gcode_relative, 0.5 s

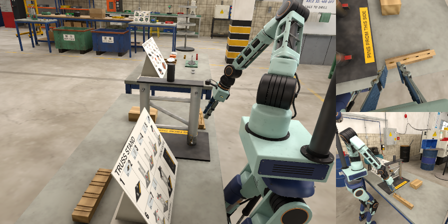R 203 -459 100, 36 -16 -92, 4 -98 19, 34. Base. Camera 322 783 671, 7 -90 -42, -99 -10 4

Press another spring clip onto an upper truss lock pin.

G91 G1 X9.5 Y-4.8 Z-24.1 A0.0 B0.0 C0.0 S34.0
